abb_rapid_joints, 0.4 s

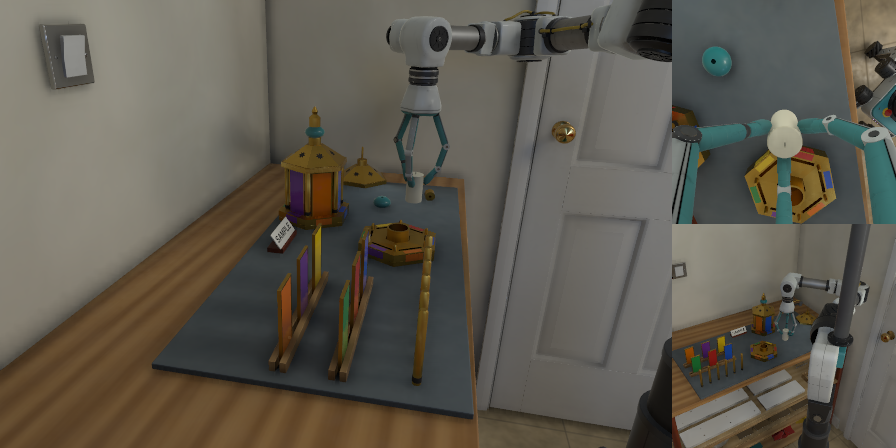R joints 109 109 -109 113 -97 92 87, 284 -521 118, 0 -1 -100, -13 99 -1, 31, tips 0 -21 199, 19 12 199, -18 11 199. Torso joints 420. Base. Camera 915 326 441, -42 -82 -38, -89 45 2
MoveAbsJ [109.1,109.2,-108.6,113.0,-96.7,91.6,87.1], vmax, fine, tool0;
g_MoveTo 30.6;
Set_thumb [0.0,-21.3,198.9];
Set_index [19.1,11.8,199.1];
Set_middle [-18.5,10.8,199.4];
Set_torso [419.5];
Set_base [0.0,0.0,0.0];

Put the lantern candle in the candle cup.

MoveAbsJ [108.7,91.2,-112.5,111.0,-92.3,86.3,102.4], vmax, fine, tool0;
g_MoveTo 16.0;
Set_thumb [0.0,-10.5,195.5];
Set_index [5.0,3.7,194.3];
Set_middle [-3.8,2.1,193.9];
Set_torso [418.6];
Set_base [0.1,-0.1,0.0];
